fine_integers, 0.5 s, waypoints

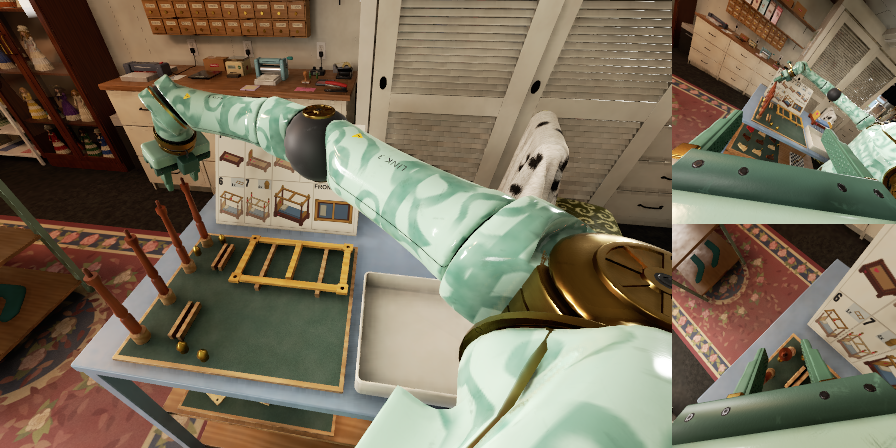R 759 -241 212, 49 0 -87, 0 -100 0, 46. L 353 405 368, 49 -86 -14, -78 -51 36, 110. Base. Head -48 40. Camera 130 -63 545, 51 -57 -64, -74 -67 0
75912,-24149,21227,-30403,-74,-7903,4637,35322,40498,36827,17757,-6296,12463,11000,0,0,0,-8376,6966

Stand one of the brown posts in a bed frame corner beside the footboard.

75934,-24174,19264,-30401,-62,-7934,4637,35308,40483,36839,17754,-6303,12468,11000,-14,-16,1,-8371,6967
